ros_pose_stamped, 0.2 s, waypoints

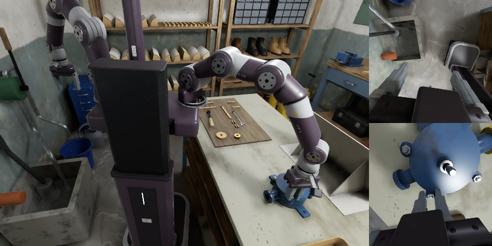R -215 -590 81, -1 0 -100, 15 -99 0, 21. L 237 498 263, 0 0 -100, 0 -100 0, 94. Base. Camera -704 -206 716, 82 6 -56, 8 -100 2
right_pose: {position: {x: -0.2153, y: -0.5895, z: 0.0811}, orientation: {x: 0.997, y: 0.074, z: -0.004, w: 0.001}}
right_gripper: {position: 0.0208}
left_pose: {position: {x: 0.2371, y: 0.4980, z: 0.2633}, orientation: {x: 1.000, y: 0.000, z: 0.000, w: 0.000}}
left_gripper: {position: 0.0940}
base: {forward: 0.0000, left: 0.0000, turn_left: 0.000}

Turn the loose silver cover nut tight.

right_pose: {position: {x: -0.2153, y: -0.5897, z: 0.0813}, orientation: {x: 0.998, y: 0.070, z: -0.003, w: 0.002}}
right_gripper: {position: 0.0000}
left_pose: {position: {x: 0.2379, y: 0.4980, z: 0.2631}, orientation: {x: 1.000, y: 0.000, z: 0.000, w: 0.001}}
base: {forward: 0.0001, left: 0.0000, turn_left: 0.000}
